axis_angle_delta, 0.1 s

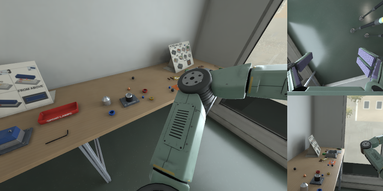R 415 -382 205, -4 -12 -99, -43 90 -9, 120. Base. Head 19 37. Camera 237 29 491, 75 26 -61, 32 -95 0

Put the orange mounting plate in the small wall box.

position: 0.1 -0.1 -0.1; rotation: 0.62 0.78 0.01 0.1
base: 0.6 -0.8 0.8
